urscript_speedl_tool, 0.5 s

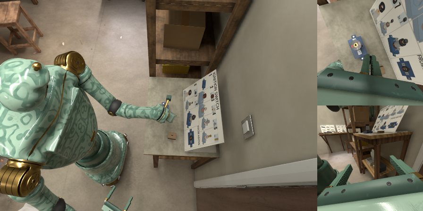R -191 1192 -24, 47 7 88, 87 -18 -46, 110. L 72 989 395, 27 89 36, 81 0 -59, 6. Base. Camera 1939, 1 91 41, 100 -2 0

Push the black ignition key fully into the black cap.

speedl(in_tool([0.000, 0.000, 0.000, 0.00, 0.00, 0.00]), a=5) # right
rq_move(0) # right
speedl(in_tool([0.061, -0.096, 0.028, 0.45, 0.00, -0.87]), a=5) # left
rq_move(254) # left
set_base([0.000, 0.000, 0.000])
